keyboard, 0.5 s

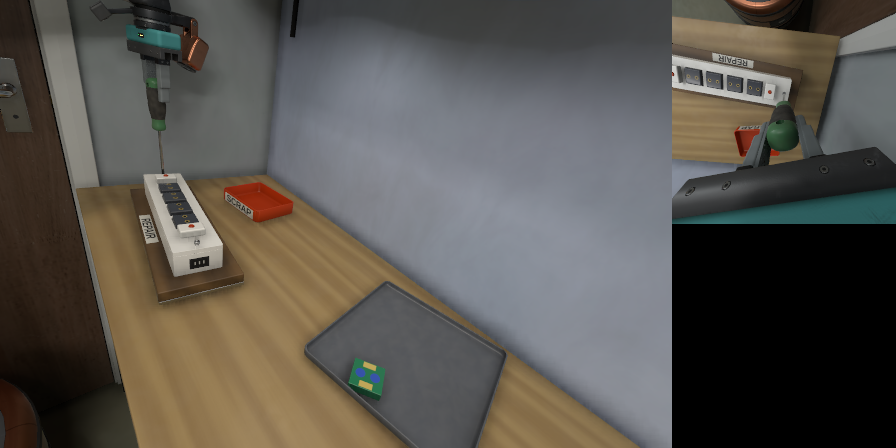R -369 124 711, 1 100 0, -86 1 52, 33. Camera 389, 9 45 89, 98 -19 0

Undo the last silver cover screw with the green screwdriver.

> a1 w1 q60 x33
